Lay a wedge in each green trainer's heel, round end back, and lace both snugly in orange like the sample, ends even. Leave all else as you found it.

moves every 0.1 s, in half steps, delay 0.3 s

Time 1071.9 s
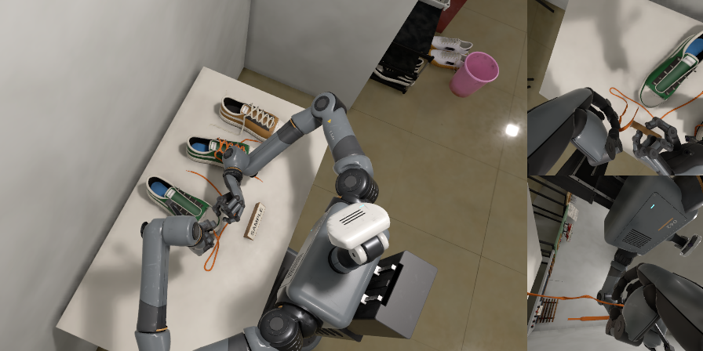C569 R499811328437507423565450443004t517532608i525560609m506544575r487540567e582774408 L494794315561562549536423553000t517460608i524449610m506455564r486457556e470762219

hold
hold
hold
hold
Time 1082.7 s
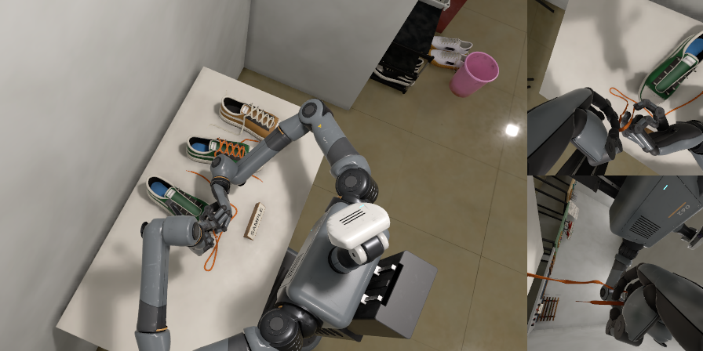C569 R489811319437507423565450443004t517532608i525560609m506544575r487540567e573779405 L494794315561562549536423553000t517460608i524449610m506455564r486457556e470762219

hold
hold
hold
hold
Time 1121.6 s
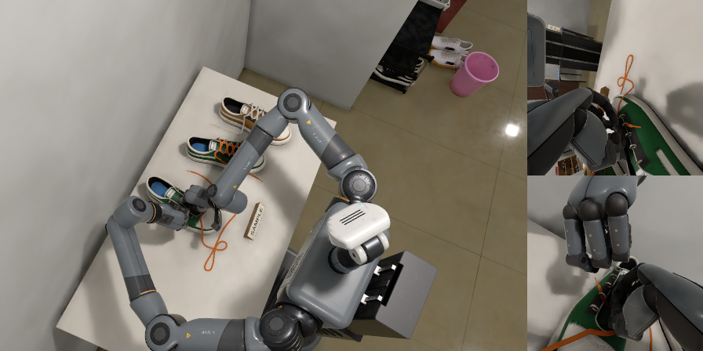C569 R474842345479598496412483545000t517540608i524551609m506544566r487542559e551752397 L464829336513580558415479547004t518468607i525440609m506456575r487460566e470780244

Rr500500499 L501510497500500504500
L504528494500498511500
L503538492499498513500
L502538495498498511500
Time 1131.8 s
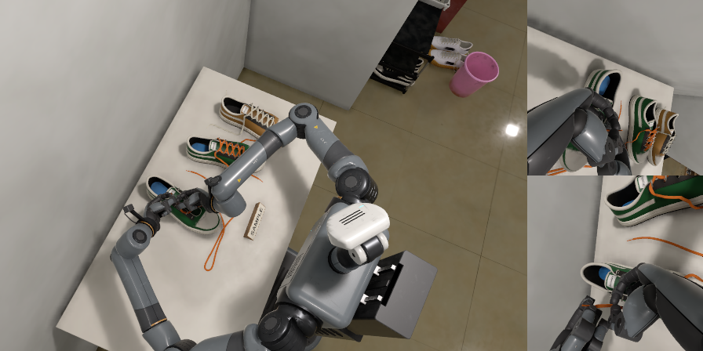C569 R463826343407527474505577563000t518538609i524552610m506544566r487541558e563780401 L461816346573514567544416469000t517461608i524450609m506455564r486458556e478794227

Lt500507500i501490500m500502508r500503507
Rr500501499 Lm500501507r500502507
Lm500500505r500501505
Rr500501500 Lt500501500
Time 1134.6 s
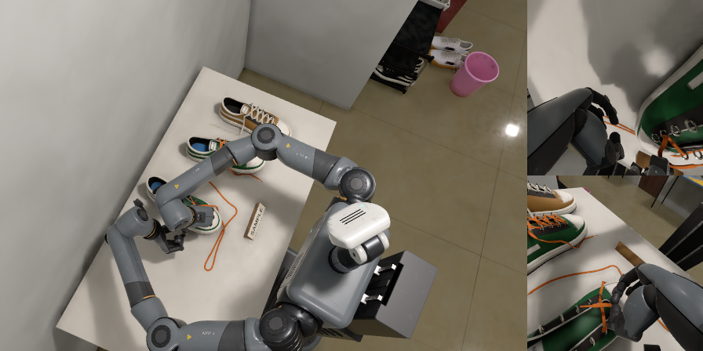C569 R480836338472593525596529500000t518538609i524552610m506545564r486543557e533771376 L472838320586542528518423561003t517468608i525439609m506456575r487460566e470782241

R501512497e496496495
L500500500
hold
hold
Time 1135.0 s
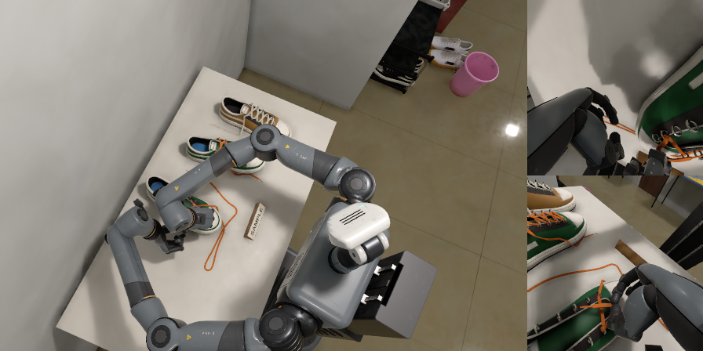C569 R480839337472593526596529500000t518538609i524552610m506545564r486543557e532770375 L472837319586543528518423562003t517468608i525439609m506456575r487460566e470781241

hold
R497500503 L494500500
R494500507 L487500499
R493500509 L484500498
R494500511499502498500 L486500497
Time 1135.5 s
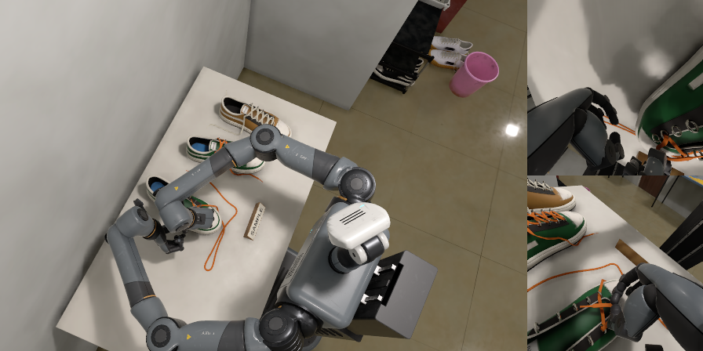C569 R479839338472593525596529500000t518538609i524552610m506545564r486543557e532770375 L471838319586543528518423562003t517468608i525439609m506456575r487460566e470781242

R492502512498506494500 L486500497
R493504509494512490500 L486500497
R492506507490520480500 L487500499
R490506506487526477500e484506470 L491500499
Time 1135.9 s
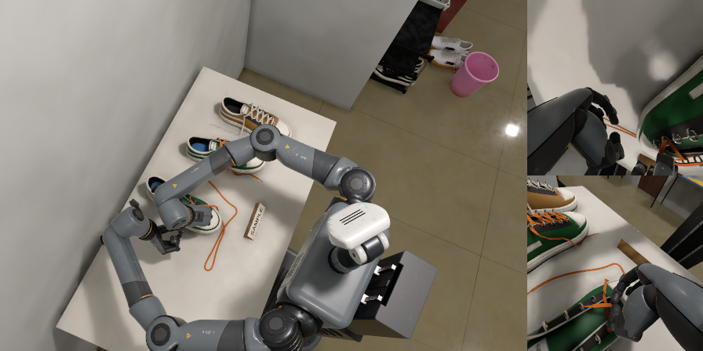C569 R478839340476594525596526496000t518538609i524552610m506545564r486543557e532770375 L468838319586543528518423562003t517468608i525439609m506456575r487460566e470781243

R488504507484530481500e489504476
R487502510484532487500
R489502511484534491500 L500498500
R488500513484534498500
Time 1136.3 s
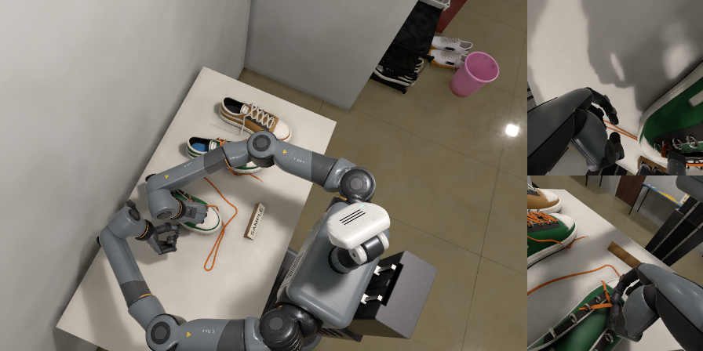C569 R476840341493598519597512478000t518538609i524552610m506545564r486543557e530772370 L466838318586543528518423562003t517468608i525439609m506456575r487460566e470781243

R489498517489528500500t500506497
R491496516496520500500t500505497i500495497m500500501r500499501
R495496510500512500500m500499503r500499502
Rr500499503
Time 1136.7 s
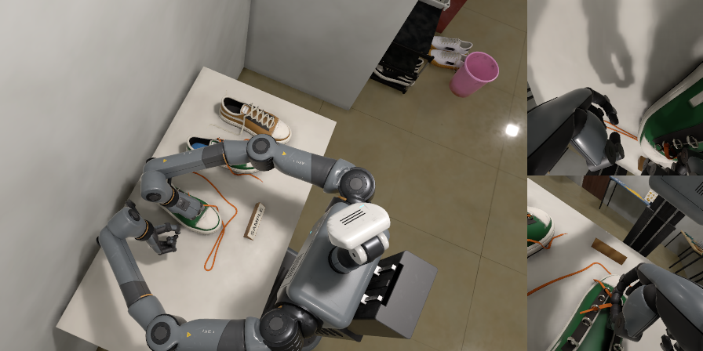C569 R474840344500600509589504455000t518539609i524552610m506545564r486543557e531775370 L466838319586543528518423562003t517468608i525439609m506456575r487460566e470781243

Rt500505498m500499503r500499503
Rm500500502
Rm500500502 Lt500497500i500503500
Rt500502498i500499498m500500503r500500502 Lt500495500i499505500
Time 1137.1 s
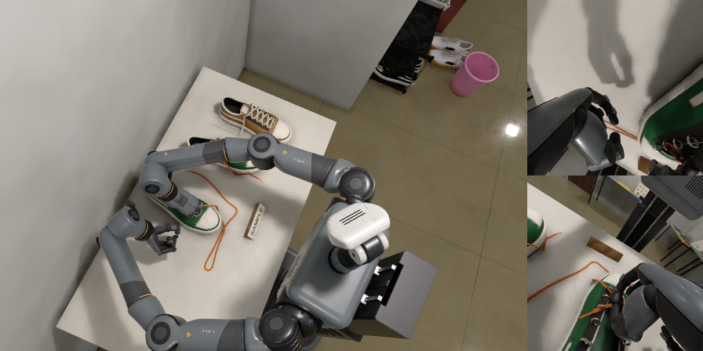C569 R474840345500600509586504450000t518538609i524552610m506544567r487542560e531775371 L466838318586543528518423562003t517468608i525439609m506456575r487460566e470781243

Rt500497499i501504499m500500505r500499504 Lt500495500
Rt500494499i501508499m500500506r500499505 Lt500496500i499505500
Ri501508499r500499505 Lt500497500i499505500
Lt500497500i499505500
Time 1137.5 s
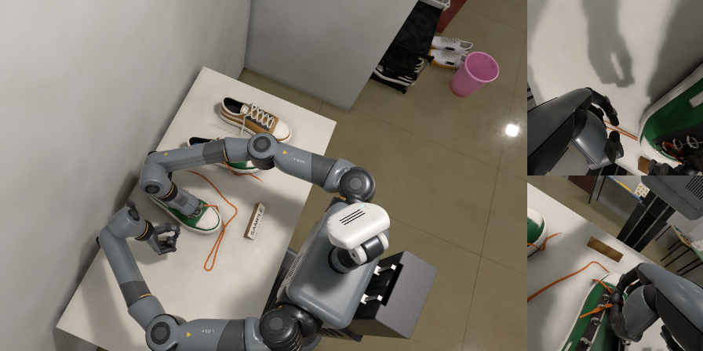C569 R474840345500600509586504450000t517538608i524553609m506544570r487541562e531775371 L466838318586543528518423562000t517464608i525444609m506456575r487460566e470781243

Ri500502500 Lt500496500
Lt500500499i500501499
R500496500 Lt501497498i500504498m500500499r500500499
R499480503 Lm500500497r500500498
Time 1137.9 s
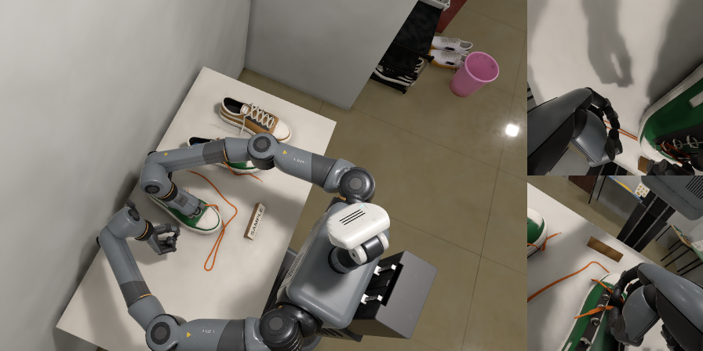C569 R474840345500600509586504450003t517532608i525560609m506544575r487540567e531775371 L466838318586543528518423562000t517460608i524448610m506456575r487460566e470781243

R498464507497500503500 L501498502503504503500r500500497
R499466515486500514500 L505492513510518520500i500502499m500500497r500500497
R502476527475498525500 L508484525517534538500m500500497
R505484535469498531500 L510480532521540548500r500499498
R503486535467500532500 L513480534523542549500
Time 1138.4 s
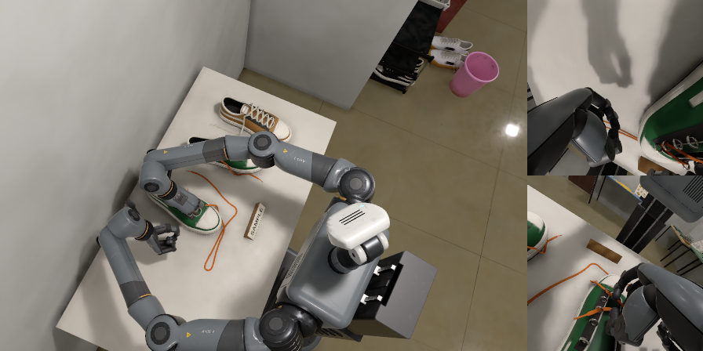C569 R473835346498600507586505450003t517532608i525560609m506544575r487540567e533773376 L466838319586544526522423560000t517460607i524450609m506456572r487460564e469779243

R500486532465500533500 L512482530523542549500
R499486530465498533500 L510482526521542550500
R499488530467498532500 L510482526521542550500
R499490530470500529500 L513484527523542547500m500500499
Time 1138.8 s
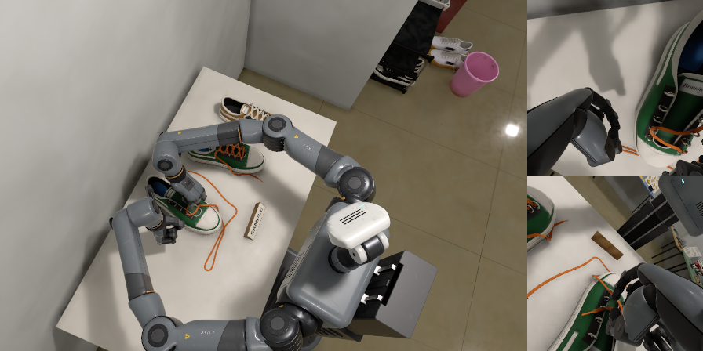C569 R473831352475596484584514448003t517532608i525560609m506544575r487540567e546775390 L468834325571569511563430534000t517460607i524450609m506456569r487459562e468772241

R501494519481500518500 L513484529523542547500t501498499
R500498506 L513488527523542549500
L511498528523542549500t500499499
R499500498500500500500 L510510531523542547500
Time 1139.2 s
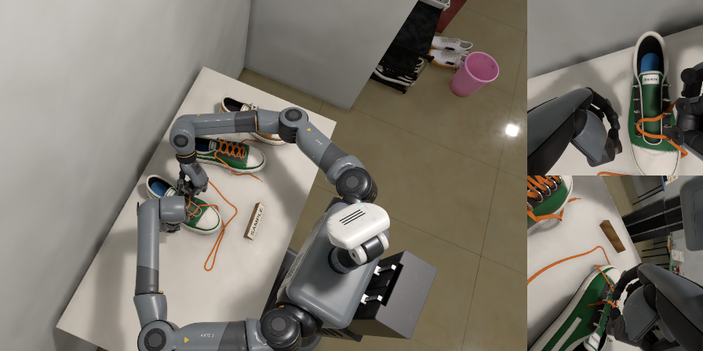C569 R472828359454581463581521445003t517532608i525560609m506544575r487540567e557780397 L470831332540591506592460495000t517460607i524450609m506456569r487459562e467767239

L510516532521542550500i500501499
L510516532523540547500e502514495
R500500500 L509520529520536541500e504524494
L505524524517530534500
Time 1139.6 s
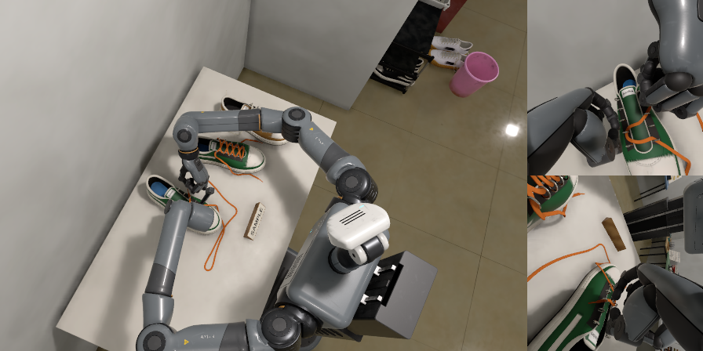C569 R472828358454581463581521445003t517532608i525560609m506544575r487540567e557780397 L471832338512598513593493465000t517461607i524450609m506456569r487459562e467765238

L502530516511518522500
L497532510
L492522507i500502499
L485506506t501498500
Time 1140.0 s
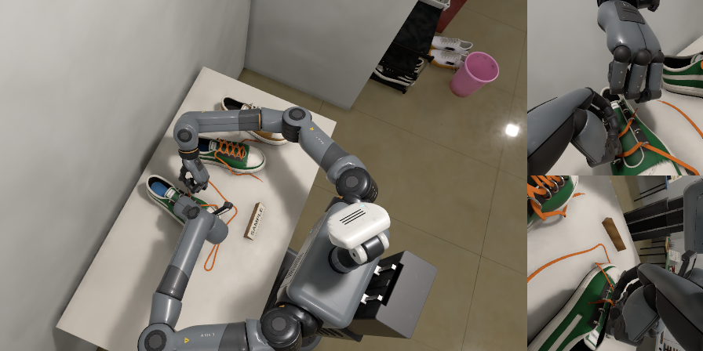C569 R472828358454581463581521445003t517532608i525560609m506544575r487540567e557780397 L472837344489596526579525444000t517461607i524450609m506456569r487459562e467770238

L482498505t501495499i499504498r500500499
L481496505m500500498r500499497
L487496505m500500497
Lt501496498r500499497
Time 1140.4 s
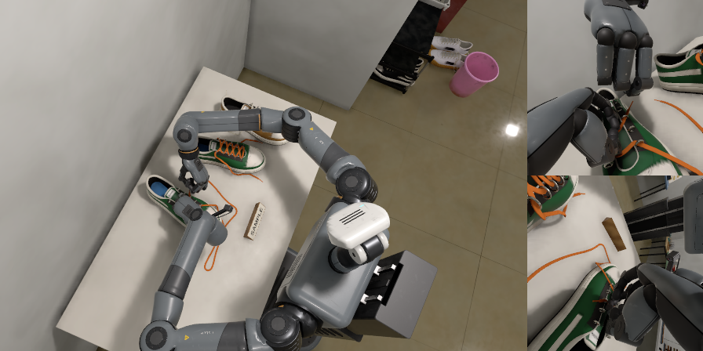C569 R472828358454581463581521445003t517532608i525560609m506544575r487540567e557780397 L470840346487596527578526443000t517461607i524450609m506456569r487459562e467771239

Li500504498m500500497r500499498
Lm500499498r500499498
R502502499503500501500 Lm500499498
R507518495510502505500
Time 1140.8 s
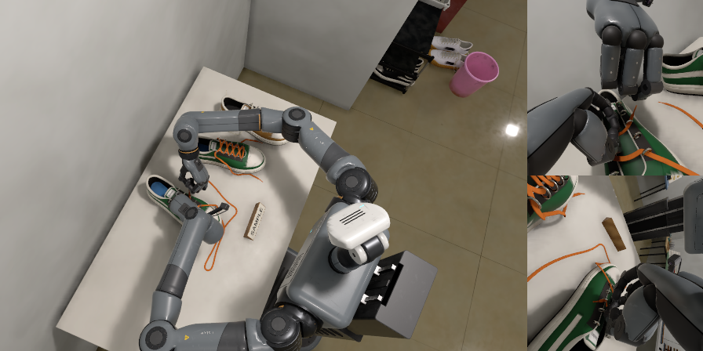C569 R472828358454581463581521445003t517532608i525560609m506544575r487540567e557780397 L468840347487596527578526443000t517460607i524450609m506456565r487458558e467771239

R512534493520504507500 Li500504497
R510538494522506507500
R504534494517504504500
R495528493
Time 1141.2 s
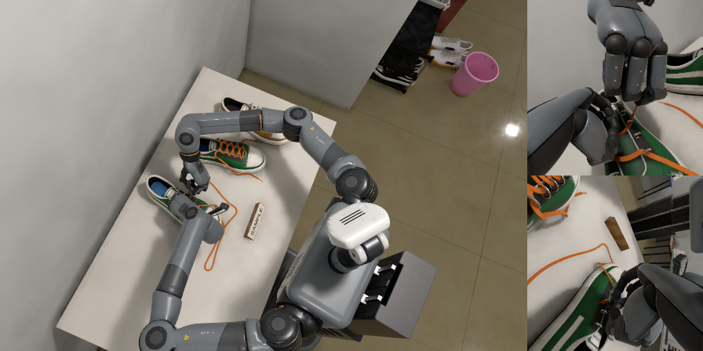C569 R473833358450582472579529446003t517532608i525560609m506544575r487540567e559780398 L468840347487596527578526443000t517460607i524450609m506455564r486457557e467771239

R489522494
R489516494
R492512497
R495506498
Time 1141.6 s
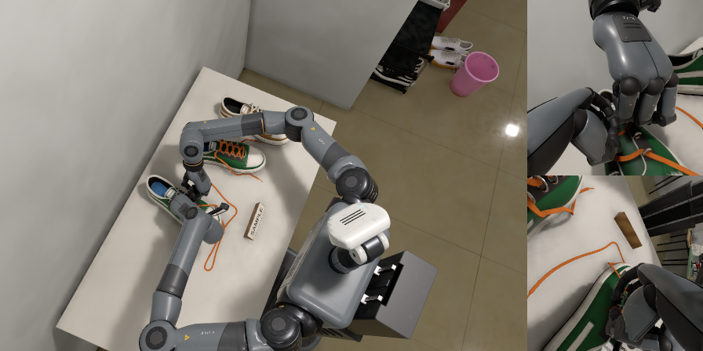C569 R472838357449583477578533447003t517532608i525560609m506544575r487540567e558781397 L468840346487596527578526444000t517459607i524450608m506455563r486457557e467771239

R497502499
R500500500
hold
Rt500504500i500497500
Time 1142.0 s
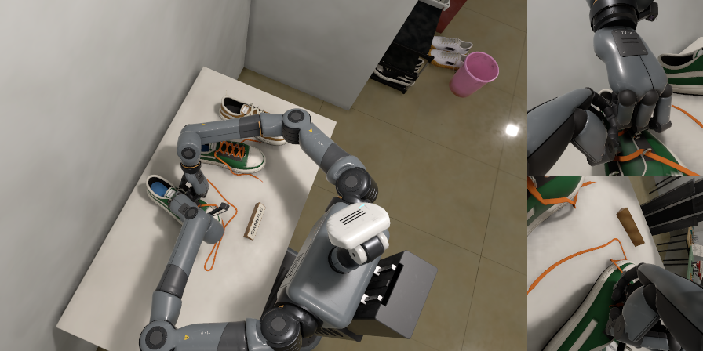C569 R471840356449583477578533447003t517532608i525560609m506544575r487540567e557782396 L468840347487596527578526444000t517459607i524450608m506455563r486457557e467771239

Rt500506500i500495500
hold
Rt500504500i500495500
Rt500503500i500495500
Rt500503500i500495500
Rt500504499i500495499
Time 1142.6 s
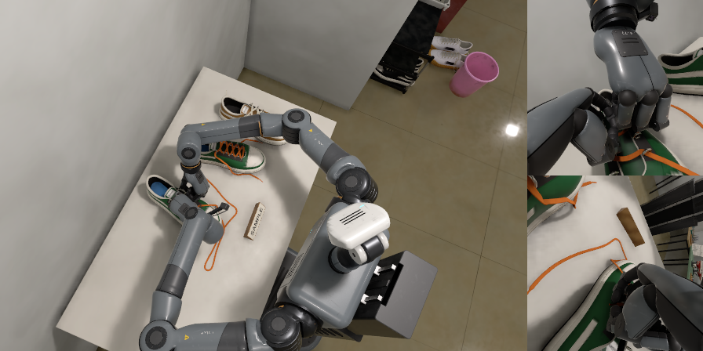C569 R471840356449583477578533447000t517538608i525556609m506544575r487540567e557782396 L468840347487596527578526444000t517459607i524450608m506455563r486457557e467771239

Rt500505499i500495498
Rt500505499i500495498
Rt500502499i500498499
Rt501504497i500495497m500500498r500500498
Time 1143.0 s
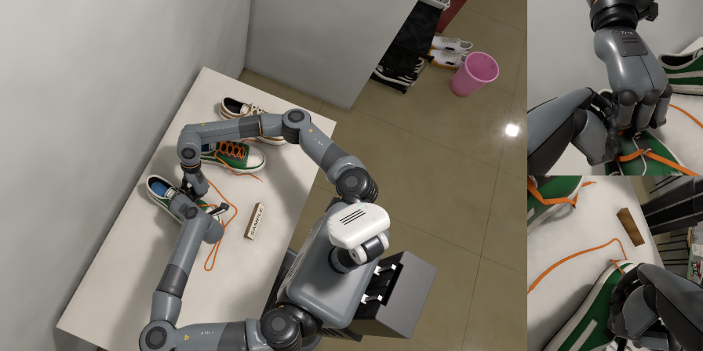C569 R471840356449583477578533447000t517540608i524551609m506544575r487540567e557782396 L468840346487596527578526444000t517459607i524450608m506455563r486457557e467771239

Rt501506496i500494496m500500497r500500497
Rt501506497 L500498500
Rm500500497r500500497 L502484495502498499500
R500498500501500502500m500500497r500500497 L505466490503496497500
R503492503503494507500m500500497 L509464486509490490500
R507484508504486516500m500500497r500500497 L517472483515482483500
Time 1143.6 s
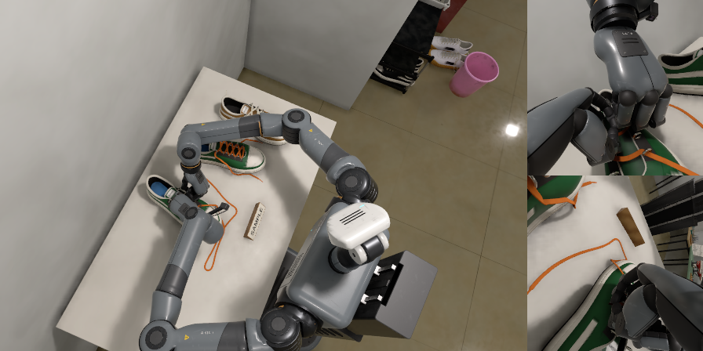C569 R471840356449583477578533447000t517541608i524550609m506544571r487540563e557782396 L468838346488595527579526445000t517459607i524450608m506455563r486457557e467770238

R505482513506476526500m500500497 L522480481519476478500
R501484514507466534500m500500497r500500497 L527484481522474474500t501498499i500502499
R498488516508462538500m500500497r500501497 L526488479523472472500t501499499i500501499m500501502r500501501
R497486514508462538500m500500497 L525488482522472474500m500501503r500501503
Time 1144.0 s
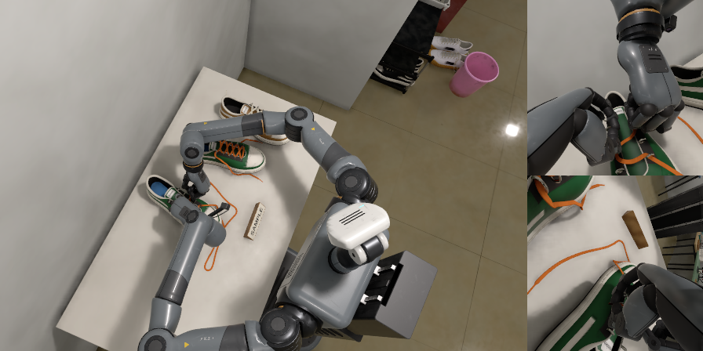C569 R471837358441576472578547459000t517541608i524550609m506544567r487540560e561781399 L472832342496593537589520459000t517459607i524450608m506455563r486457557e468770233

R495484510509462539500m500501498 L515492488515482483500m500501504r500501503
R495482508509462539500r500501499 Lr500501503
R493482509509462539500 Lm500500502
R492482507507462540500r500502499
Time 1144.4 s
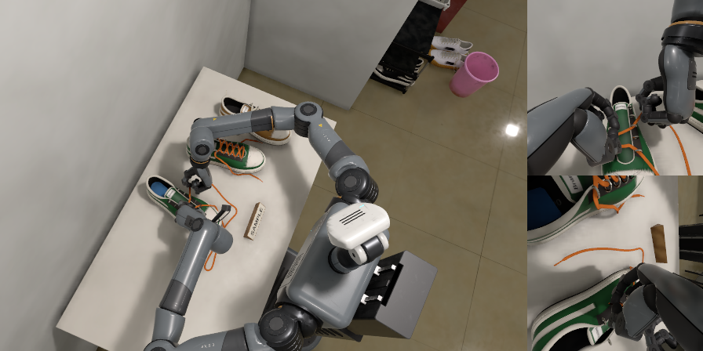C569 R470833360432561460571568482000t517541608i524550609m506544564r487541557e568780403 L476829339503587549597510476000t517460607i524450608m506456566r487458559e469773228

R491480504507462540500 Lm500500501
R490478502509462539500 Lt501499499
R489478500509462539500
R489480500509462539500
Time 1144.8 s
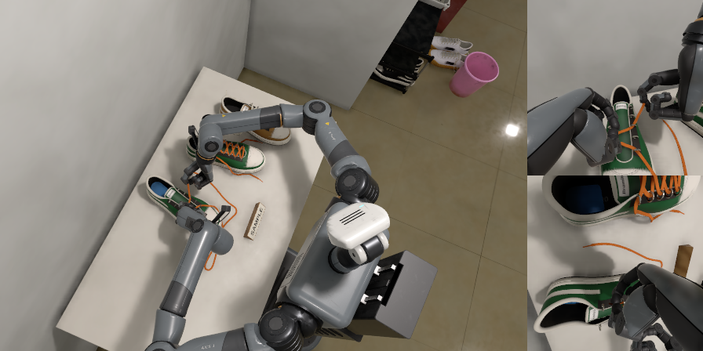C569 R468828361430541441546588507000t517541608i524550609m506545564r486543556e575781405 L476829340503587549597510476000t517460607i524450608m506456568r487459561e469773228

R487480499507462540500
R485480495507462540500 Lt500499500
R486480492510462541500
R486480492510462541500
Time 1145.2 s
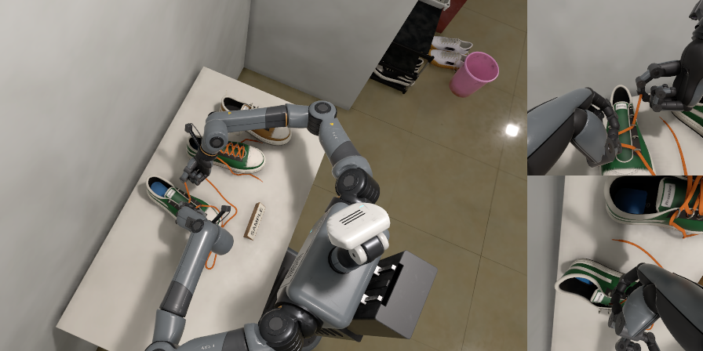C569 R466823361440526425514596522000t517541608i524550609m506545564r486543556e579784405 L476829340503587549597510476000t517461607i524450608m506456569r487459561e469773228

R484482491509460539500
R483482489507460540500
R482482488507462540500
R482482488508466538500
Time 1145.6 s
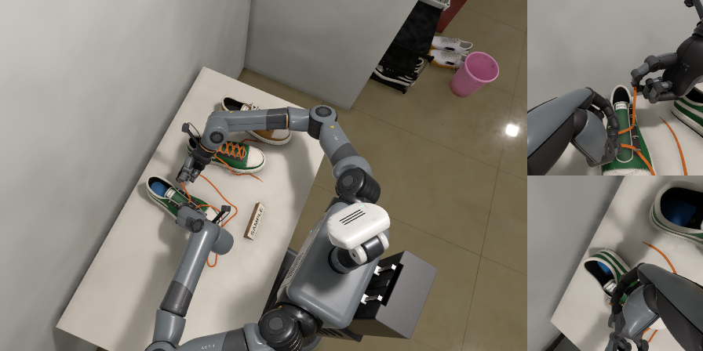C569 R463818358458517411478593528000t517541608i524550609m506545564r486543556e579788403 L476829340503587549597510476000t516461607i524450608m506456569r487459561e469773228

R491488493505478524500
R499496496502492510500
Lt501498499
hold
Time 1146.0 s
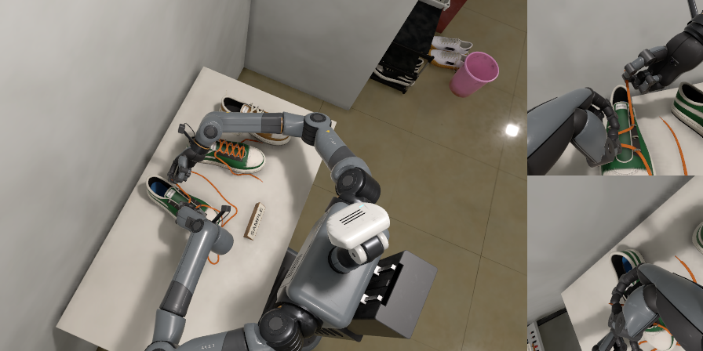C569 R461815356473514405453585525000t517541608i524550609m506545564r486543556e575793399 L476829340503587549597510476000t516461607i524450608m506456569r487459561e469773228

L500500500501498497500
L496498501510486487500t500501500i500498500m500500502r500500502
L491494504521474477500t501505501i501493501m500500504r500501504
R500500500 L490492506525470471500t500508501i501490501m500500506r500501505
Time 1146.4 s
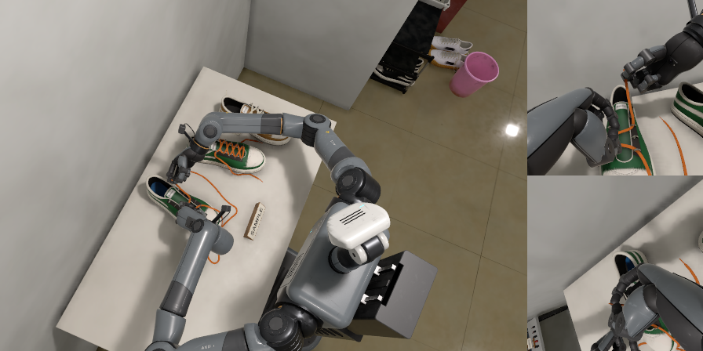C569 R461815356474513404452584525000t517541608i524550609m506545564r486543556e576793399 L476829340504587549597509477000t517461607i524450608m506456569r487459561e470773228

L490492506525470471500r500501504
L490492506525468471500t500504500
L488494507525468471500i500499500r500500501
L490494506526470473500t501500500
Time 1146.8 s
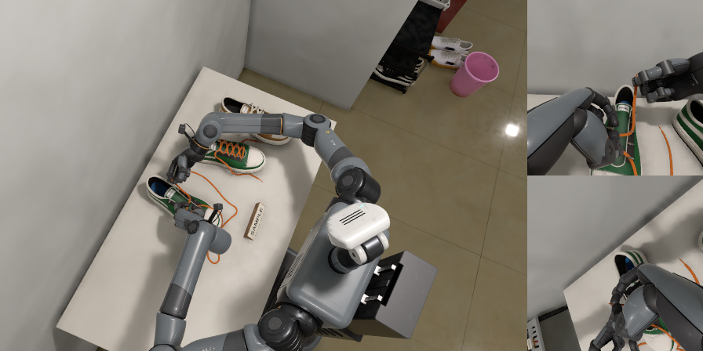C569 R461815356474514405452584525000t517541608i524550609m506545564r486543556e576793399 L474827342508574566599489500003t517468608i525440609m506456574r487460566e471778226

L490494506526470473500
L491492505525468471500
L491492505525468471500
L490494508525470471500
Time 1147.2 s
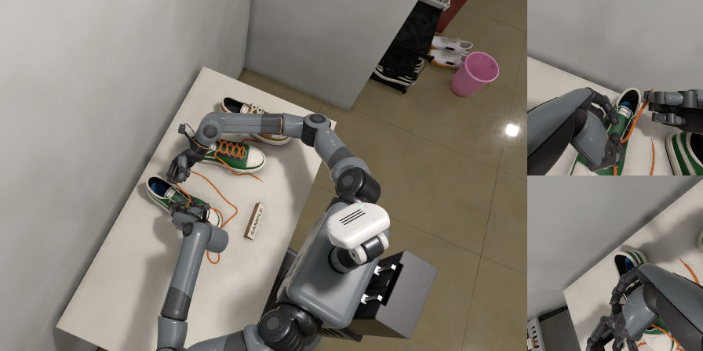C569 R461815356474514405452584525000t517541608i524550609m506545564r486543556e576793399 L472826343506561579594469517004t517468608i525440609m506456575r487460566e473783224

L490494508525470471500
L492494507526468473500
L495494508526468473500
L492494507525468471500
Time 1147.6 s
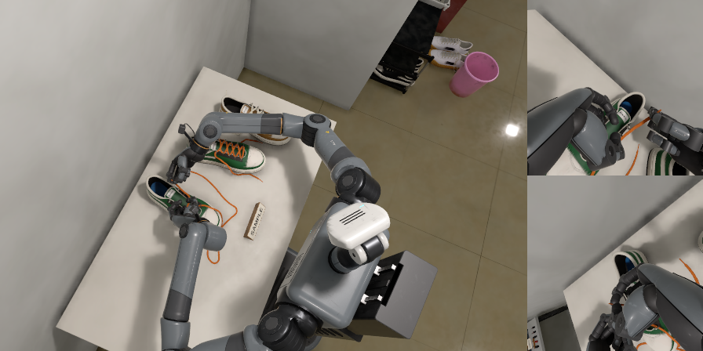C569 R461815356474514405452584525000t517541608i524550609m506545564r486543556e576793399 L469824345498544590578445529004t518468608i525440609m506456575r487460566e476789224

L492494507524472474500
L495496504515482483500
hold
hold
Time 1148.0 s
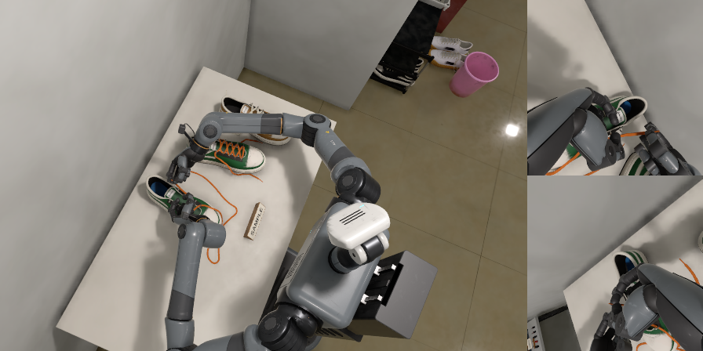C569 R461815356474514405452584525000t517541608i524550609m506545564r486543556e576793399 L467822347483527595555423532004t518468608i525440609m506456575r487460566e480796225

hold
L499504515
L494508528
L493510531
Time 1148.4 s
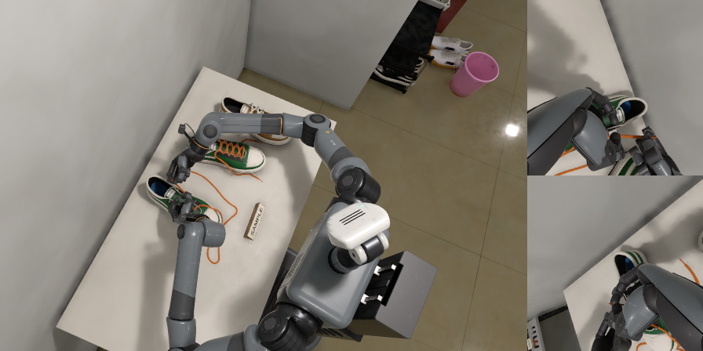C569 R461815356474514405452584525000t517541608i524550609m506545564r486543556e576793399 L467822347482527595554422532004t518468608i525440609m506456575r487460566e480797225

L494508528
L495506526
L497506520
L499504513
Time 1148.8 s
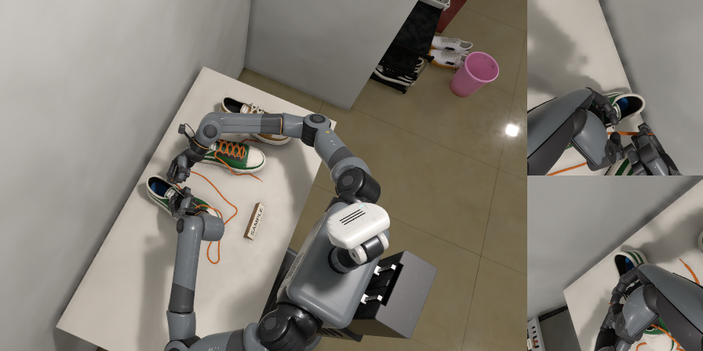C569 R461816356474514405452584525000t517541608i524550609m506545564r486543556e576793399 L466824354482527595554422532004t518468608i525440609m506456575r487460566e480799231

hold
hold
hold
hold
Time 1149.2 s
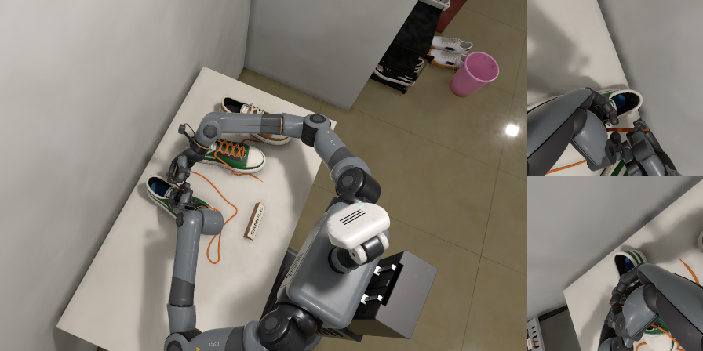C569 R461815356474514405452584525000t517541608i524550609m506545564r486543556e576793399 L465824357482527595554423532004t518468608i525440609m506456575r487460566e480799234

Lt500497500i500503500
Lt500495500i500505500
Li500505500
Lt500496500i500505500
Lt500497500i500505500
Lt500497500i500505500
Lt500496500i500505499
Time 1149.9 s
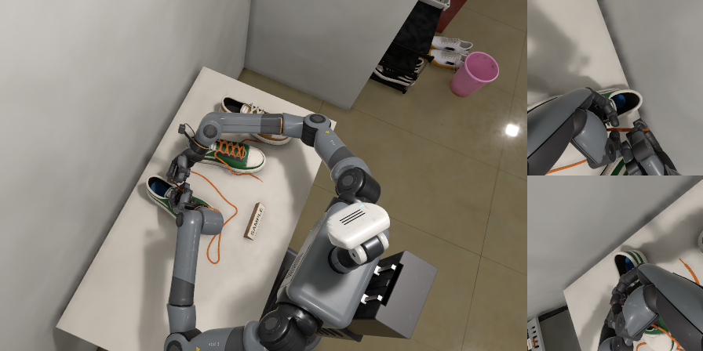C569 R461815356474514405452584525000t517541608i524550609m506545564r486543556e576793399 L465824356482527595554422532000t518463608i525445609m506456575r487460566e480799234

Lt500496500i500506498
L502502499t500495499
Lt500499499i500501499
Lt501496497i500504497m500500499r500500499
Lt501493496i500506496m500500497r500500497
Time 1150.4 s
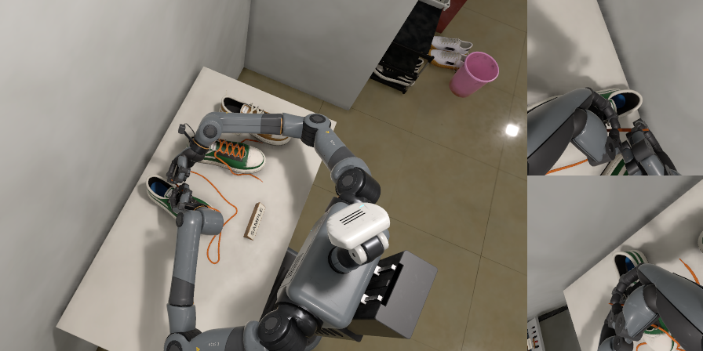C569 R461816356474514405452584525000t517541608i524550609m506545564r486543556e576793399 L465824356482527595554423532000t517461609i524450610m506456575r487460566e480800234

hold
Lm500500497r500500497
Lm500500497r500500497
Rt501501498i500499498m500500502r500499502 Lm500500497r500500497
Rt500496500i500505500m500500506r500499505 Lm500500497r500500497
Rt500492500i501509500m500499510r500498509 Lm500500497r500500497
Rt501491501i501510501m500499508r500499507 Lm500500497
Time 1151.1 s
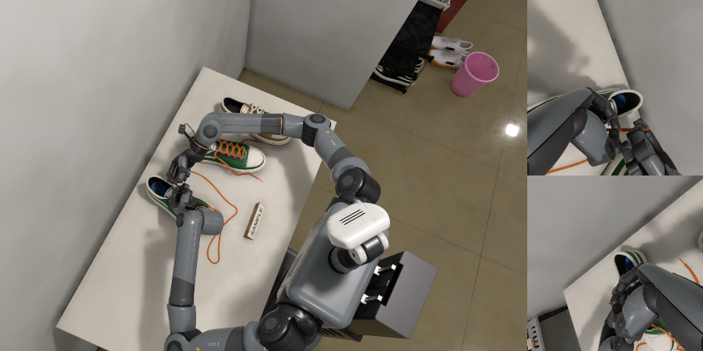C569 R461816356474513405452584525000t517541607i524551608m506545565r486543557e576793399 L465825356482527595554423532000t517461608i524450609m506456569r487460561e480800234

Rm500500505r500499505 Lt501494497m500500497r500499498
Rt500497500i500503500m500500502r500499503 Lm500500497
Lr500499499
R501500504i500499500m500500501 Lm500499498r500499499
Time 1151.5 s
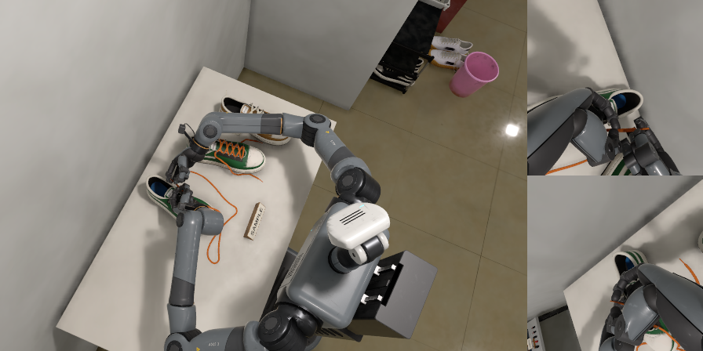C569 R461815356474513405452584525004t518532608i525561609m506544574r487541565e576793399 L465825356482527595554422532000t517461608i524449610m506456566r487459558e480800234

R509500518500500496500 Lr500499499
R519500531503500490500t500501500 L501500497497498499500r500499499
R535508534506498476500 L510502492486484491500r500499499
R549518528508496460500 L521502488473468480500
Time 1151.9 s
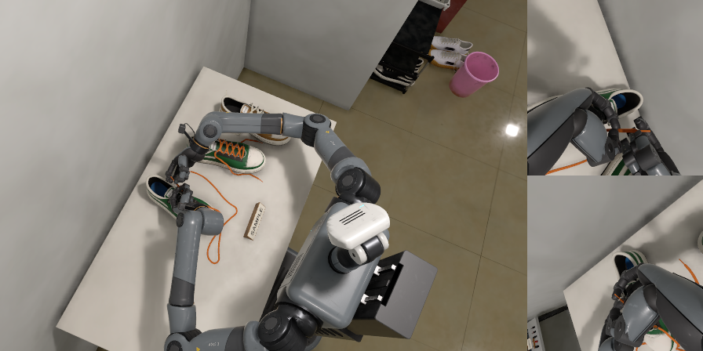C569 R462816358474514405453585525004t517532608i525561609m506544575r487540567e576793400 L465825356482527595554422532000t517461608i524450610m506455564r487458557e480800234

R560526522511496451500 L527502485466462474500e488486573
R563530519511496444500 L527504485466460474500e475458578
R559534509512496442500 L524504484466460474500e473442579
R551538498514496441500 L521504483465460475500e478438577
